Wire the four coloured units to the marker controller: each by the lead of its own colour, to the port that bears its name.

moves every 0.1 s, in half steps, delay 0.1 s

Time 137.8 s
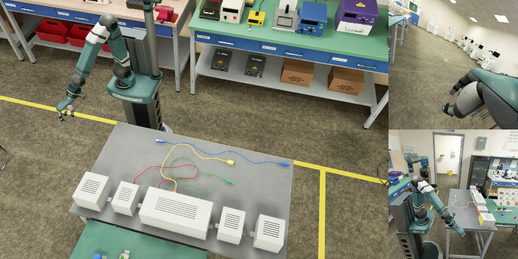C552 R317850531502595470415486449015t515525625i515568626m506544574e384748614

R470500525492520493500
R488500511
hold
hold
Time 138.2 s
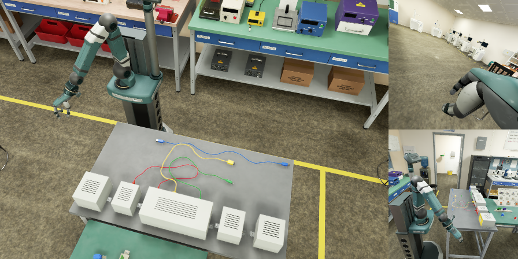C552 R311850536502593464408487463015t515525625i515568626m506544574e384748614

hold
hold
B496500500
B487500500
B479500500
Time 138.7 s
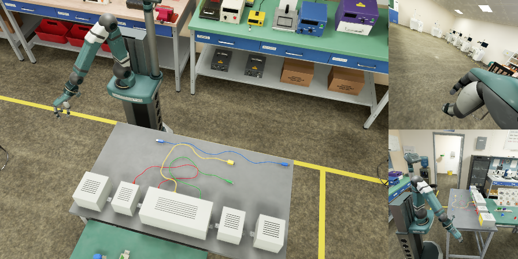C552 R311850536501593464408487463015t515525625i515568626m506544574e384748615

R501498504 B480500500
B490500501
B499500504
B501500510
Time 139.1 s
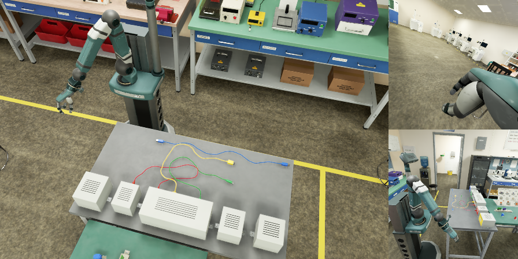C552 R313849544501593464408487463015t515525625i515568626m506544574e386748622

B501500518
B500500525
B500500530
B500500536
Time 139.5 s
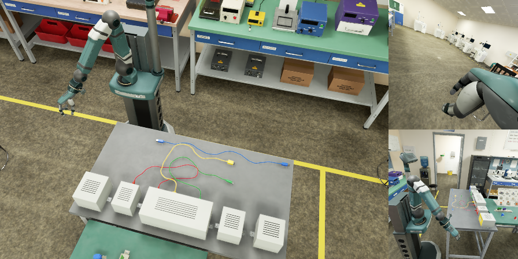C552 R317850539503593464410487459015t515525625i515568626m506544574e387748621

B500500542
R503500499 B500500548
B500500553
B500500558
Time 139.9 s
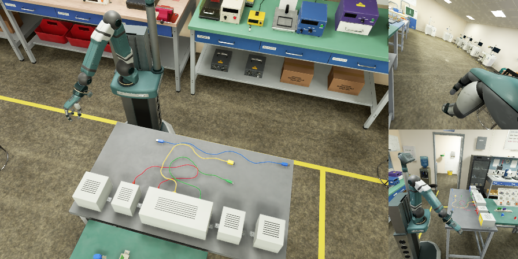C552 R330850531508593465416487448015t515525625i515568626m506544574e389748620

B500500563
B500500567
B500500571
B500500574
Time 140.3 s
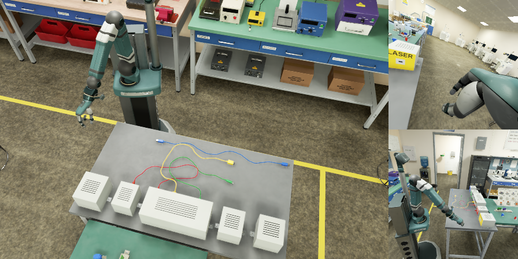C552 R352850521514593467427487433015t515525625i515568626m506544574e392748620

B500500577
B500500580
B500500582
B500500584
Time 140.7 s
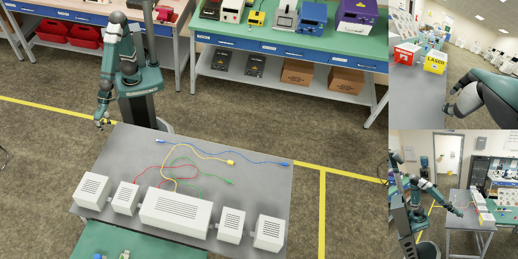C552 R380850515521593471444487418015t515525625i515568626m506544574e396748620

B500500584
B500500585
B500500585
B500500585
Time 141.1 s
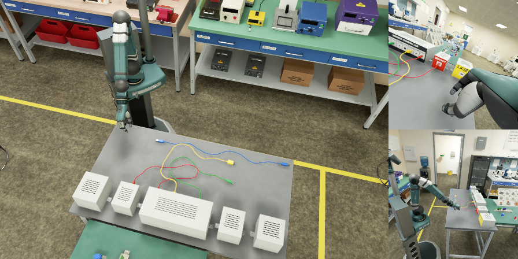C552 R411850515528593477467487406015t515525625i515568626m506544574e401748622

B500500583
B500500582
B500500580
B500500578
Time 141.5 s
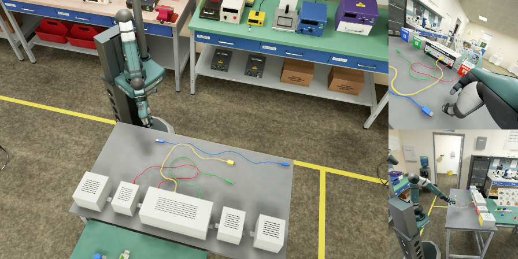C552 R442850524533593485492487401015t515525625i515568626m506544574e405748624

B500500574
B500500571
B500500567
B500500562
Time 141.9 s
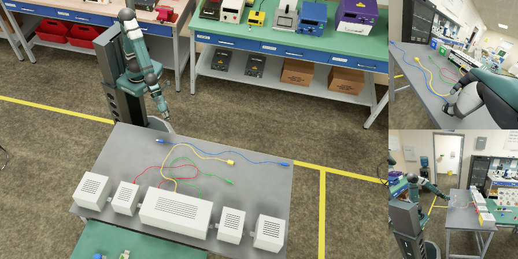C552 R466850538535593493514487402015t515525625i515568626m506544574e407748628

B500500558
B500500553
B500500547
B500500542
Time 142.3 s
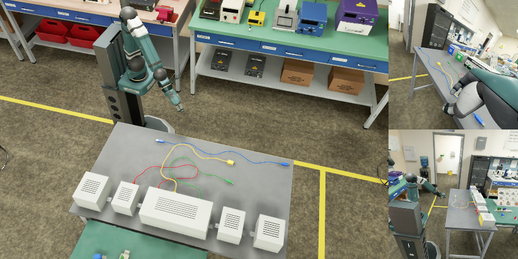C552 R483850553536593499531487406015t515525625i515568626m506544574e409748630

B500500536
B500500530
R501500498 B500500523
B500500517
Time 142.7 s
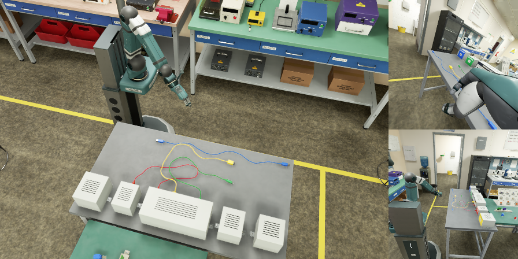C552 R492850564536593503542487410015t515525625i515568626m506544574e410748632

R499500497 B500500511
R498500499
B504500500
B510500499
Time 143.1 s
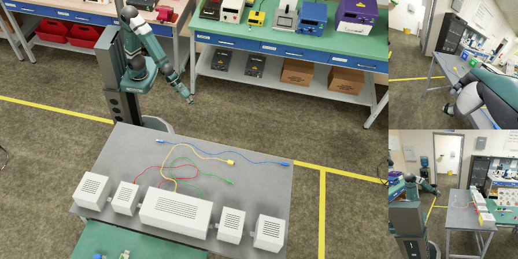C552 R494850567535593505545487412015t515525625i515568626m506544574e410748633

B518500499
B526500500
B533500500
B540500500
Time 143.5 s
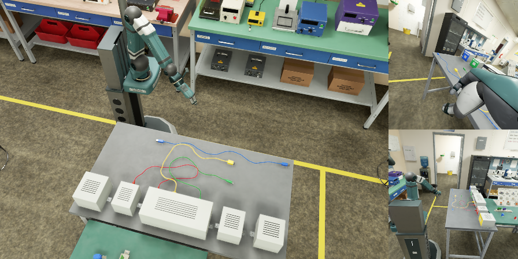C552 R501850566536593504545487412015t515525625i515568626m506544574e417748632

B546500499
B551500499
B556500500
B561500500
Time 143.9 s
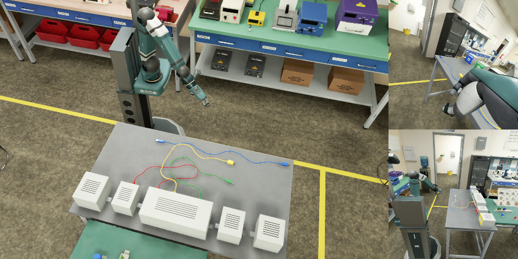C552 R520850562536593504545487411015t515525625i515568626m506544574e436748628

B565500500
B567500500
B569500500
B571500500
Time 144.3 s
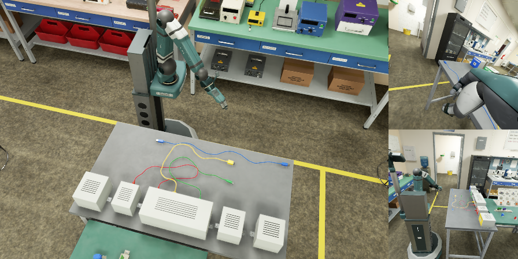C552 R548850557536593504545487411015t515525625i515568626m506544574e463748623

B572500499
B572500499
B570500500
B568500500
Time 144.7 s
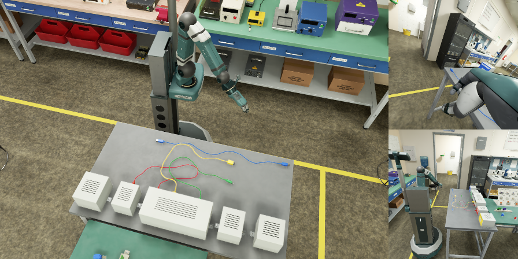C552 R578850551535593504545487411015t515525625i515568626m506544574e494748617

B566500500
B562500500
B558500500
B553500499
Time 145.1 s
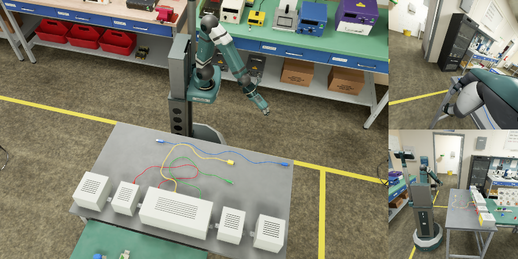C552 R607850546535593504545487411015t515525625i515568626m506544574e522748612

B548500499
B542500500
B536500500
B529500500
